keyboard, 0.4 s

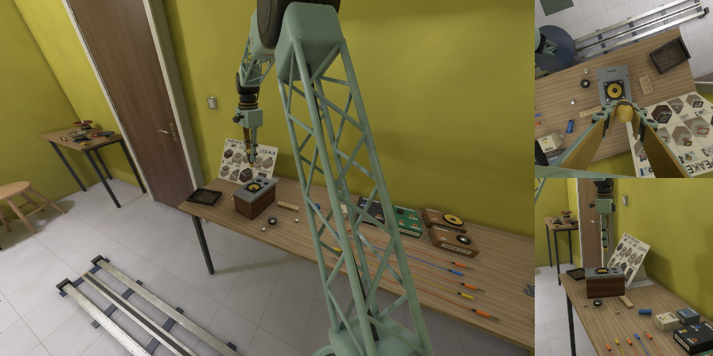R -86 406 856, 0 100 0, -60 0 80, 30. Base. Head -24 32. Camera 722, 0 54 84, 100 0 0

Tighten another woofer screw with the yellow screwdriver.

> f6 w2 e15 x8
